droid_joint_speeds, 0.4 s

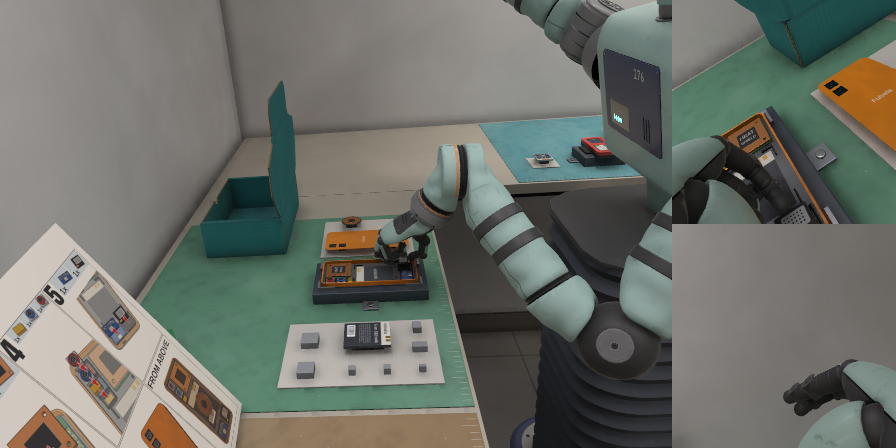R joints 124 76 -68 131 -139 77 -64, 466 -46 448, 40 75 -52, 91 -37 17, 81, tips 13 -10 103, 18 89 104, 3 90 105. L joints 36 18 -26 119 60 -120 95, 470 57 32, -10 -30 -95, -99 -2 11, 8, tips 15 -24 91, 15 -52 92, 5 -38 54. Torso joints 194. Camera 514 847 480, 7 -90 -42, -100 -4 -8

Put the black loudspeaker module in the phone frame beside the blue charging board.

[0.00, 0.00, 0.00, 0.00, 0.00, 0.00, 0.00, 0.00, 0.000, 0.000, 0.000, 0.000, 0.000, 0.000, 0.000, 0.000, 0.000, 0.00, -0.03, -0.02, -0.05, -0.02, -0.03, 0.05, 1.00, 0.000, 0.000, 0.000, 0.000, 0.000, 0.000, 0.000, 0.000, 0.000, 0.000]
